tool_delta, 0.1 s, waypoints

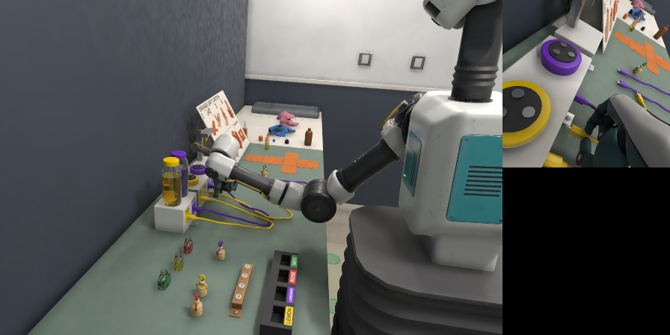R -85 545 1085, -18 98 -9, 23 13 96, 0, tips 17 36 106, 19 53 108, 6 45 63, -10 43 56, -22 42 51. Base. Camera 573, 2 37 93, 100 -5 0

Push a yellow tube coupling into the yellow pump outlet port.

R506500502t501511494i502490494m500500500r500500500l500500500 B500500501
